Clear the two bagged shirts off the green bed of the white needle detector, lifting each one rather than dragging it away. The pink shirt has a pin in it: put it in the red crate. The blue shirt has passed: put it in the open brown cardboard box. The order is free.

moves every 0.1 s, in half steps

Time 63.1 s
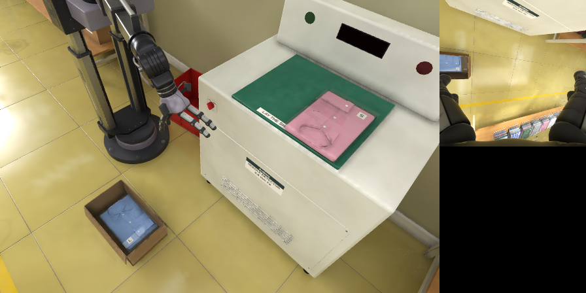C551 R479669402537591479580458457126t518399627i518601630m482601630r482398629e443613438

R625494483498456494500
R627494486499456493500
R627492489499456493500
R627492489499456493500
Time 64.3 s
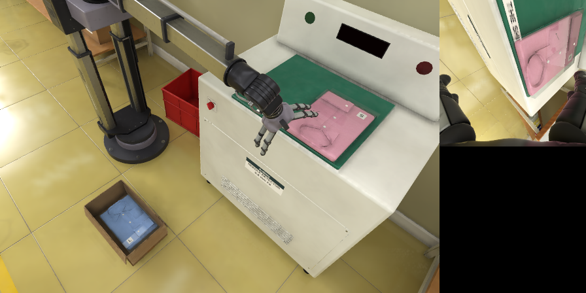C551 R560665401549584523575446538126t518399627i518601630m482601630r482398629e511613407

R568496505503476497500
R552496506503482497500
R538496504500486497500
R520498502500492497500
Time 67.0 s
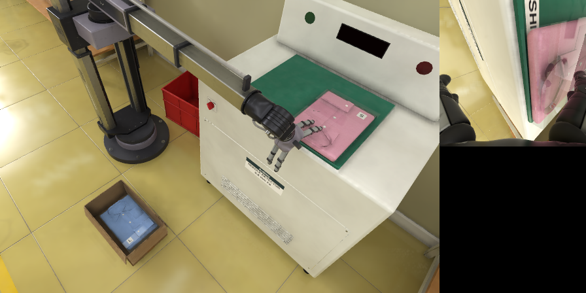C551 R570686403547583531569444546126t518399627i518601630m482601630r482398629e525635402

R500504500
R500506500
R500508500
R500508500
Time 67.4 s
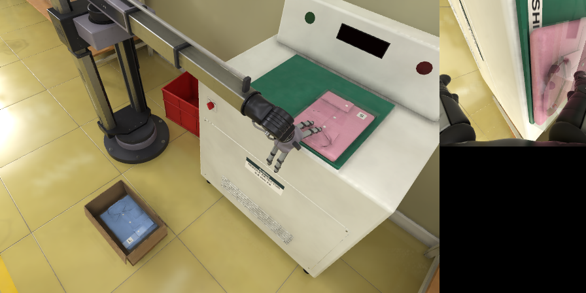C551 R570688403547583531569444546126t518399627i518601630m482601630r482398629e525637402

R500508500
R500508500
R500510500
R500510500
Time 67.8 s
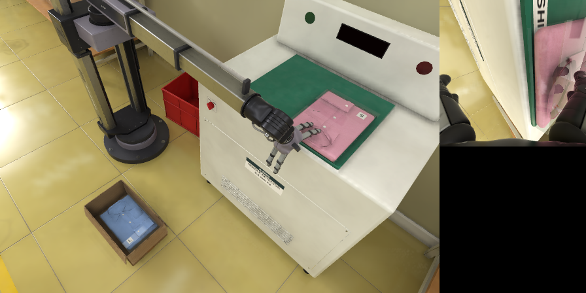C551 R570690403547583531569444546126t518399627i518601630m482601630r482398629e525638402

R500510500
R500510500
R500510500
R500512500i500501499
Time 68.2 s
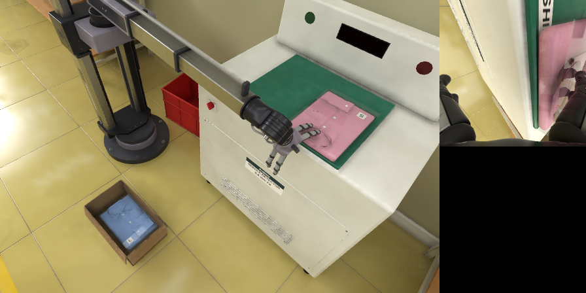C551 R570691403547582531568443546126t518399627i518602629m482602629r482398629e524640402

R502514499i500501499m500501499
R500514497m500501499
R499514498
R500514500
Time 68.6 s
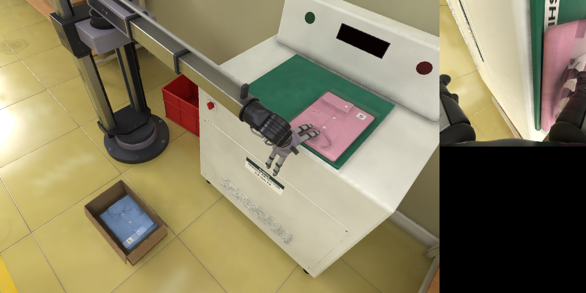C551 R570693403548582532568442546126t518399627i518604628m482604628r482398629e524643402

R500514500
R502500499500500500500i500499501m500499501e500498500
hold
Ri500498501
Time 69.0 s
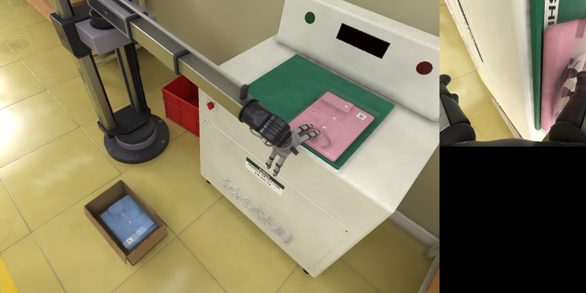C551 R570693403549581532567441545126t518399627i518604627m482604628r482398629e524643401

hold
Rm500498501
R499504498
R495504497
R491506492498500504500m500499500
R487506488
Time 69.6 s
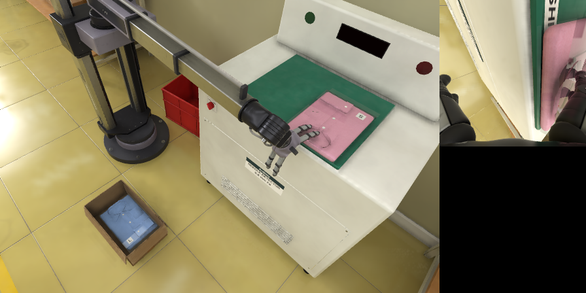C551 R569693402549581532567442545126t518399627i518602629m482602629r482398629e523643401

R484506485
R483506483497500503500m500501500
R483506483i500501500
R484504482
